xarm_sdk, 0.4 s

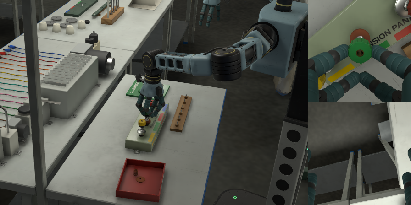R 426 -204 285, 0 0 -100, 0 100 0, 112, tips 19 -66 131, 19 66 131, -19 66 131, -19 -66 131. L 376 449 104, 0 0 -100, -37 -93 -1, 21, tips 18 19 131, 19 -19 131, -19 -6 127, -19 6 127. Base. Camera -331 1830 981, 40 -79 -47, -88 -48 6
right.set_servo_cartesian([425.5, -203.9, 284.8, -180.0, -0.1, 180.0])
right.set_gripper_position(850)
right.move_thumb(18.6, -65.8, 131.2)
right.move_index(18.6, 65.7, 131.2)
right.move_middle(-18.6, 65.7, 131.2)
right.move_ring(-18.6, -65.7, 131.2)
left.set_servo_cartesian([375.7, 449.2, 104.1, -179.7, -0.1, -21.9])
left.set_gripper_position(162)
left.move_thumb(18.3, 19.0, 130.6)
left.move_index(18.6, -18.5, 131.2)
left.move_middle(-18.6, -6.1, 126.5)
left.move_ring(-18.6, 6.0, 126.6)
base.move(0.0, 0.0, 0.0)

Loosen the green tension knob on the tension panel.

right.set_servo_cartesian([425.8, -204.3, 284.5, -180.0, 0.0, 180.0])
left.set_servo_cartesian([379.2, 430.2, 105.3, -180.1, 0.1, 38.5])
left.set_gripper_position(49)
left.move_thumb(18.5, 6.5, 126.1)
left.move_index(18.6, 3.3, 122.2)
left.move_middle(-18.6, 1.3, 123.5)
left.move_ring(-18.6, -0.9, 123.2)
base.move(0.0, -0.1, 0.0)
